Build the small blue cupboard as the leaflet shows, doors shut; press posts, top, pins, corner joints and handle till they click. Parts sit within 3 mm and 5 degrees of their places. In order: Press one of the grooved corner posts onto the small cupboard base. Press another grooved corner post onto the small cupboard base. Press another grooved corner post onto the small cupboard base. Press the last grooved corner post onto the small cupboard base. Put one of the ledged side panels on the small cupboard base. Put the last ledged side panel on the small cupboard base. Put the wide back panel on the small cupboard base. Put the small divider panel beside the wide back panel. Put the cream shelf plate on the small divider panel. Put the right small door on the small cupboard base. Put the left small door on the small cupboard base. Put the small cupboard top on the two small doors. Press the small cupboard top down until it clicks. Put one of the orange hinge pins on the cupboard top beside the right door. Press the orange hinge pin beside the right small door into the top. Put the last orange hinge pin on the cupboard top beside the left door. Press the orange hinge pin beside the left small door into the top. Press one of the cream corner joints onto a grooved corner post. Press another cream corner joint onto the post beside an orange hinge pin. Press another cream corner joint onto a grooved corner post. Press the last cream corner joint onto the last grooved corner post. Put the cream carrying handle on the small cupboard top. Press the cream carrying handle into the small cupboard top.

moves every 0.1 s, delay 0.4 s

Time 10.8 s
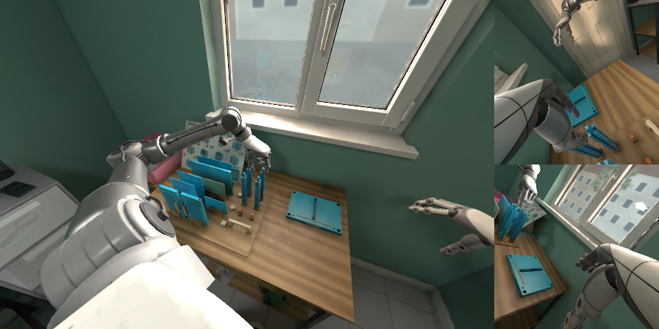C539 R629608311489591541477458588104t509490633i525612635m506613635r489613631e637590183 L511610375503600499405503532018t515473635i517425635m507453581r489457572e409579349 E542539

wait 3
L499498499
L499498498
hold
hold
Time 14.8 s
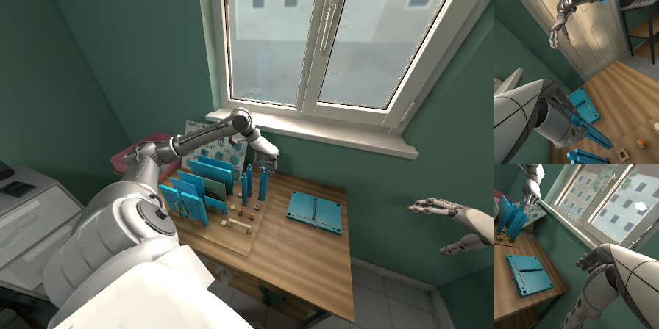C539 R629608311489591541477458588104t509490633i525612635m506613635r489613631e638590183 L521610375503600499407503537005t516464634i517434635m507452568r489453560e418582353 E542539

L556502499t501483494
L556503500t501483494
L555504500t501483494
L555505500t501483494
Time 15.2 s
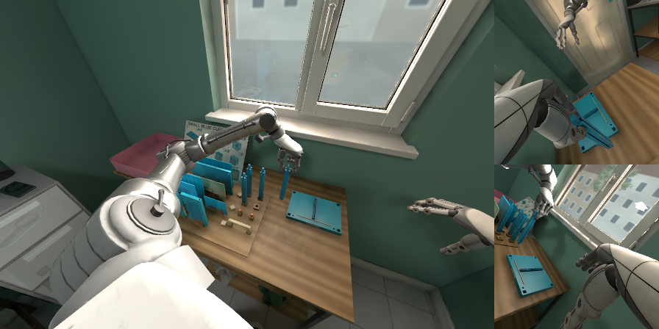C539 R629608311489591541477458588104t509490633i525612635m506613635r489613631e637590183 L544609375502600498407503537005t516464634i517434635m507452568r489453560e439585360 E542539

L556505500t501483495
L555505500t501483495
L555505500t501483495
L555506500t501483494
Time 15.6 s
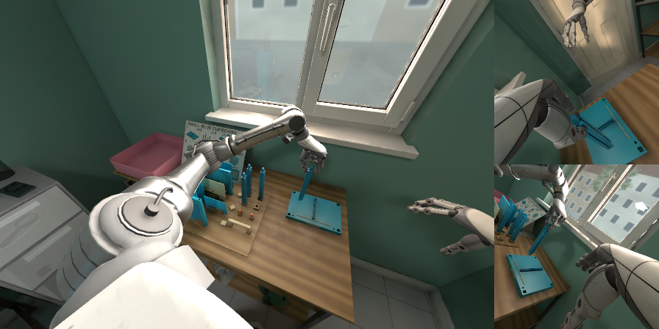C539 R629608311489591541477458588104t509490633i525612635m506613635r489613631e637590183 L567611376502600498407503537005t516464634i517434635m507452568r489453560e461586363 E542539

L554507500t501483494
L548508500t501483494
L539508500t501483494i503517494
L527507500t501483494
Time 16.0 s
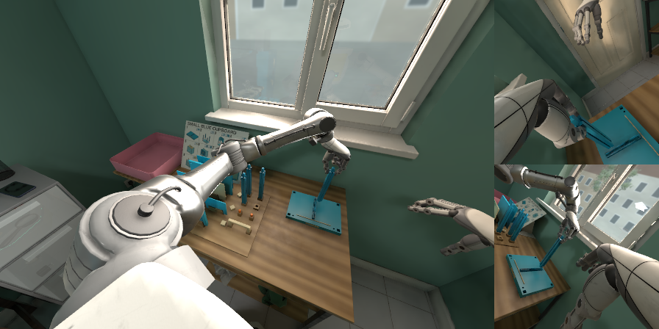C539 R629608311489591541477458588104t509490633i525612635m506613635r489613631e637590183 L589613376502600498407503537005t516464634i517434635m507452568r489453560e483584361 E542539

L517506500t501483495
L509505500t501483495
L504504500t501483495
L502502500t501483494
